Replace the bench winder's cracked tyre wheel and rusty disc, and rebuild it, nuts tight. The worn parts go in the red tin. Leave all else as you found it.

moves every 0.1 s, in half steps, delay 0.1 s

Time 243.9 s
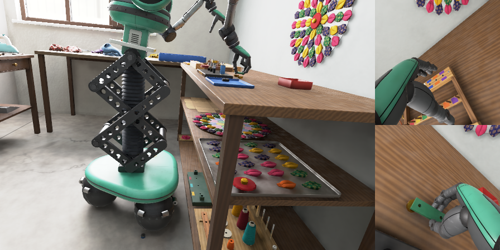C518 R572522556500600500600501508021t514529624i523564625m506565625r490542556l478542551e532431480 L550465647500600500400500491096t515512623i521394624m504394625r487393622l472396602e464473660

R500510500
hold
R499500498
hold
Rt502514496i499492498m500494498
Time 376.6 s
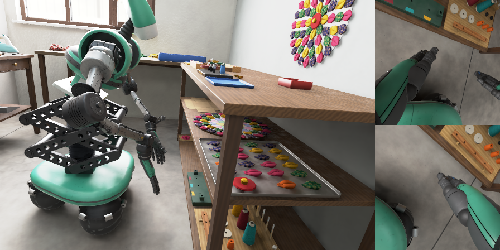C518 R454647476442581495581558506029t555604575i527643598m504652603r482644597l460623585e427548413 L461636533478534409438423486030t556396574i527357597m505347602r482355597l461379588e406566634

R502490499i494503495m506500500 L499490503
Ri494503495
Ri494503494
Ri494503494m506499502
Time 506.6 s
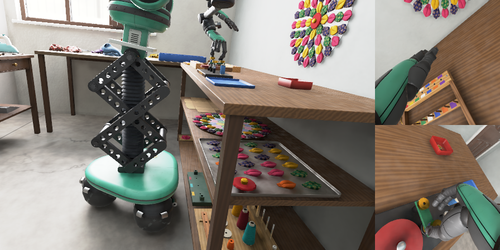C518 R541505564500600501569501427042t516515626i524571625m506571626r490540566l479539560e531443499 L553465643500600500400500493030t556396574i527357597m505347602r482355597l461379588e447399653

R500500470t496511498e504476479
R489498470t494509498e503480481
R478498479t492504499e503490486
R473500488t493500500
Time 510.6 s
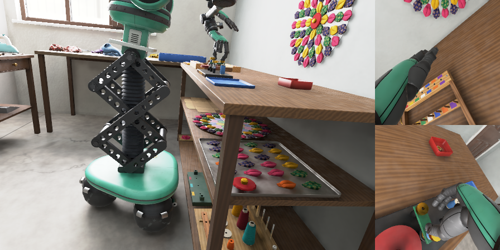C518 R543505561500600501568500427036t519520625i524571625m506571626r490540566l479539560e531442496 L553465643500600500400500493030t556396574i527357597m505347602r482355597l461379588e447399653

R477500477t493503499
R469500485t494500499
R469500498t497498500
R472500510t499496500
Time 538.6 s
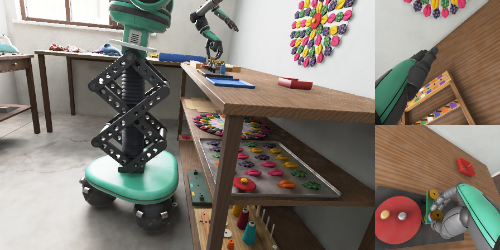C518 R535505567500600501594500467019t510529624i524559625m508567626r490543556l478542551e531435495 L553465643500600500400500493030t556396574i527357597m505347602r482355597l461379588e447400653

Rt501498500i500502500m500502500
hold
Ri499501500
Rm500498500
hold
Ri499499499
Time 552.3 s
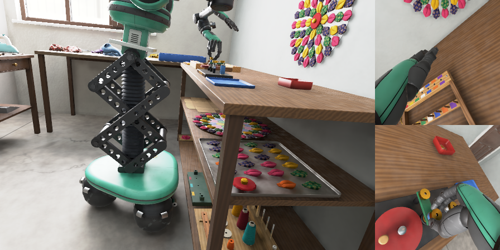C518 R535505566500600500572500431017t516531624i524561624m506565625r490542557l478541551e530445501 L553465643500600500400500493030t556396574i527357597m505347602r482355597l461379588e447399653

R499498498500524500500t508546473i496478490m499473485e496492515
R499498498500526500500t508546472
R499498498500514500500e498492510
R494498496i501480491
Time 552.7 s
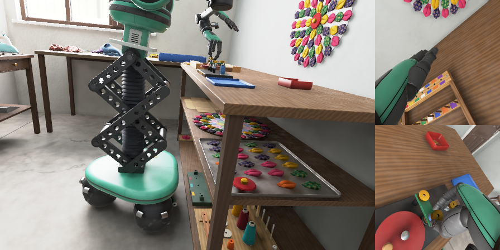C518 R536505566501600500563500422017t511531623i518561624m505565625r490543556l478542551e530445503 L554465643499600500400499493030t556396574i527357597m505347602r482355597l461379588e447399653

Rt514545474m500474486
Rt514543476i502482492m500475487
R494500496499510503500t513541478i501483493m500476488e499496507
R494500496499526503500t512539479i501484494e497490512
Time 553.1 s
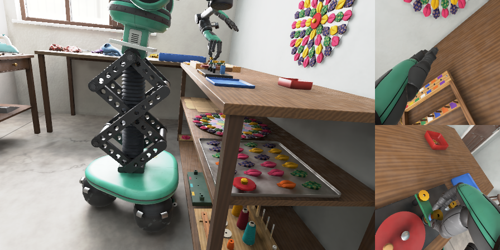C518 R535505566501600500562500422017t512531623i521560624m504565625r490543556l478542551e530444503 L554465643500600500400500493030t556396574i527357597m505347602r482355597l461379588e447399653

R496498495500528500500t512538480i499486494m501476488
R497498497500516500500t512537482i498487495m501477489
Rt511535483m502479490
Rt511533485m503480491
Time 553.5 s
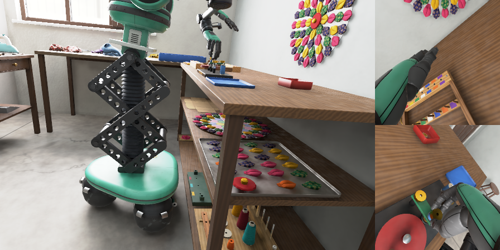C518 R535505566500600500551500414016t512531623i524560624m504564625r490543556l478542551e529443506 L553465643500600500400500493030t556396574i527357597m505347602r482355597l461379588e447399653

R499500498t511532486i497487495m501480491
Rt506517495i499493498m502490496
Rt500501500i500499500m499500500
Rt500499500i500501500m499501500
Ri499502500m500502500
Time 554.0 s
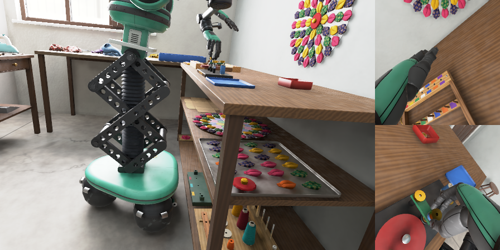C518 R535505566500600500551500414018t513530624i525561625m504564626r490543556l478542551e529443506 L553465643500600500400500493030t556396574i527357597m505347602r482355597l461379588e447399653

Rt501499500i499502500m500502500
Rt501498500i499502500m500502500
Rt501498499
Ri500501499
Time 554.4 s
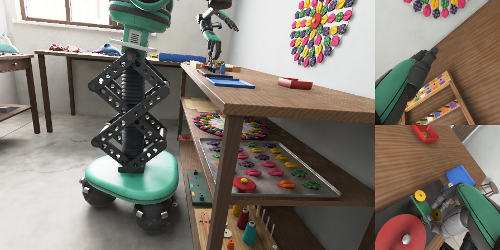C518 R535505566500600500550500414024t513527624i524564625m504567626r490543556l478542551e529443506 L553465643500600500400500493030t556396574i527357597m505347602r482355597l461379588e447399653

Rm500499500
Ri500501500
Rt500501500
R497498499500478500500t501497501i500504501m501502500r500498503l500499501
R497498497500440500500m502503499r500499503l501498505e510504467
R497498497499414498500t502498501r500498506l500499504
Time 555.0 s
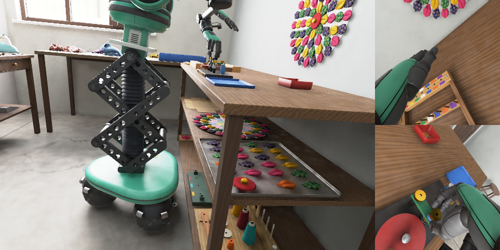C518 R535505566500600500556500417026t513526623i524567625m504567626r490543557l478541551e529442505 L553465643500600500400500493030t556396574i527357597m505347602r482355597l461379588e447399653

R497498499501406497500l500499503e510452448
R497498499502404499500m501500500l500500502
R497498499500404500500r500500502
R500500500500404500500r500500502l501500502
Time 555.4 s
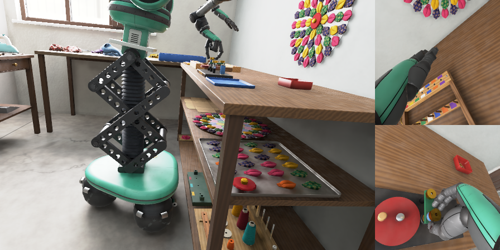C518 R534505566500600500596500471030t515524624i524569625m506570625r490541562l478540556e532436493 L553465643500600500400500493030t556396574i527357597m505347602r482355597l461379588e447399653

R502498499500406500500r500500502
R501498497499426498500t500505500i500496500m500496500r500499503l501499503e496486434
R500498500502464499500t500509500
Rt500504500i500495500m500495500
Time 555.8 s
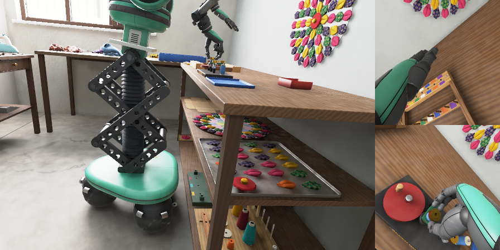C518 R534505565500600499593500536029t515525624i524569625m506569625r490540565l479539558e532432477 L553465643500600500400500493030t556396574i527357597m505347602r482355597l461379588e447399653

Rt500498500i500495500m500495500
Ri500495500m500501500
R500500500t502512497i499496499m500496498r500500499l500500499
Rt504534487i498488495m499487494r500500498l500501498
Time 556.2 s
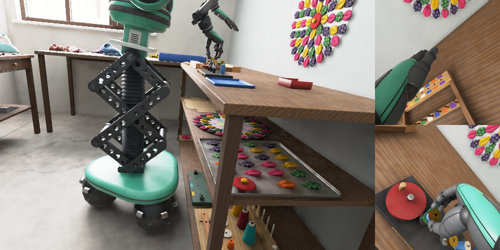C518 R534505566500600500592500540023t514525624i524563626m506565626r490540566l479539560e531432475 L553465643500600500400500493030t556396574i527357597m505347602r482355597l461379588e447399653

Rt506542481i497483493m499481492r500500497l501500497
R500500500500508500500i497482493m499482492r500500497l501500497
R501498502500522500500m499482491r500500497l501500497
R501500502500532500500t508542478i496479491m499479490r500500497
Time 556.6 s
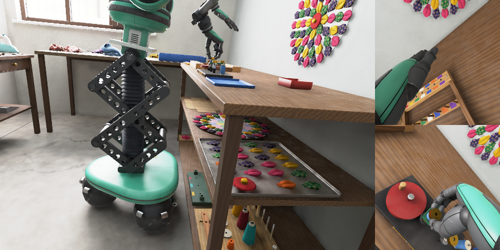C518 R534505565500600500593500538018t513530624i524563625m506564625r490540563l479539557e531432476 L553465643500600500400500493030t556396574i527357597m505347602r482355597l461379588e447399653

R501500502500534500500t510545475i496477490m500477488r500500497l500500498
R501500502498534501500t512547473i497476490r500500497l500500498e501502537
R501500502498534501500t514545475i498478490l500500498
R502498504500528500500t514543477i496479491m506482491r500501497l500501498
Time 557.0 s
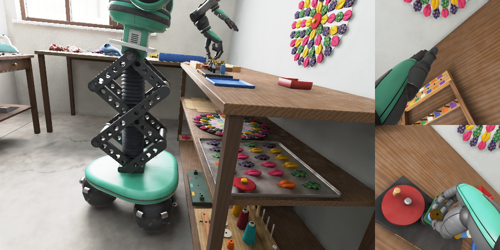C518 R534506566500600500599500515015t509532623i524562625m499561624r490540560l479539554e532434482 L553465643500600500400500493030t556396574i527357597m505347602r482355597l461379588e447399653

Rt514536482i491483493m505487494
R502498506t515531486i495483494m505489495l500501499
Rt515528488i495484494m503490495r499501499l500501499
Rt514526490i496485494m503492496
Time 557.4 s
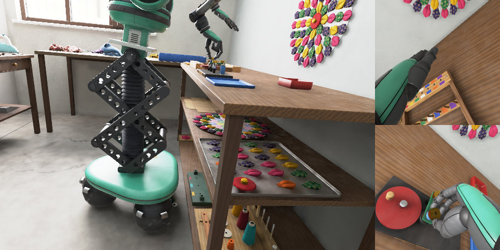C518 R534505565500600500600500502014t508533623i525563625m503560624r490540557l479540552e532434485 L553465643500600500400500493030t556396574i527357597m505347602r482355597l461379588e447399653

R500498509502508499500t513522492i496487495m502493497r500501499l500501499
R500498511502522499500t513521493m501494497r500502499l500501499
R500498511501524502500t513520493
Rt514523492i496484494
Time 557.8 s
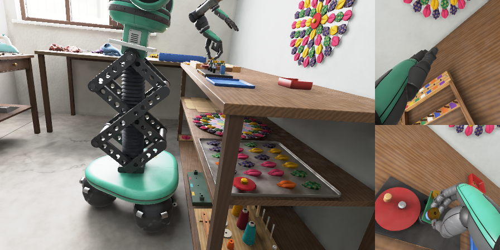C518 R534505565500600500600499494016t509532623i525564625m505561624r490542556l478541551e532435487 L553465642500600500400500493030t556396574i527357597m505347602r482355597l461379588e447399653

R500500511500504500500t515528489i496482493m500490496
Rt516532486i495480492m500488495
R500498509502500499500t517534484i495479492m500487494
Rt517535484
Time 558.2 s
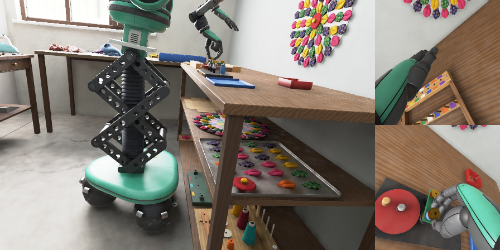C518 R534505565500600499599500488016t509532623i525564625m505561624r490543556l478542551e532436489 L553465643500600500400500493030t556396574i527357597m505347602r482355597l461379588e447399653

Rt518535483i496478491m501486494
Rt510519494i498489496m501493497
Rt499500500i501500500m500499500
Rt500499500i500501500m500501500
Rt501498500i499502500m500502500
Rt502498500i499502500m500502500
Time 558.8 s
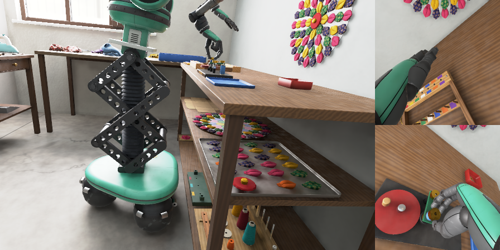C518 R534505565500600500599500488019t507530623i525565625m504563625r490543556l478542551e532436489 L553465643500600500400500493030t556396574i527357597m505347602r482355597l461379588e447399653

R500500504
Rt501500500m500499499
Ri500499500
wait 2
R499484498t502495500i500504500m501503500r500498502l500499501
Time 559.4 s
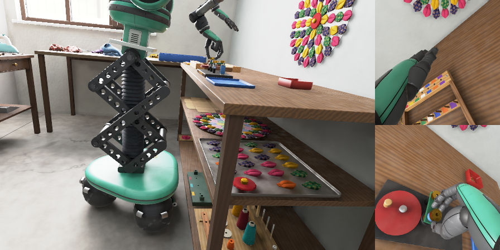C518 R534505566500600500599500488023t509528624i524566625m504566625r490543556l478542551e532436489 L553465643500600500400500493030t556396574i527357597m505347602r482355597l461379588e447399653

R498468496t504495501m502505500r500498506l501498505e500480489
R498462496t505496501m502506500r500500505l500499504e499476492
R499462494t504498501i500503500r500499503l501498504e499478487
R507454471500496500500t502493500i500507500m501507501r500500502l501499504
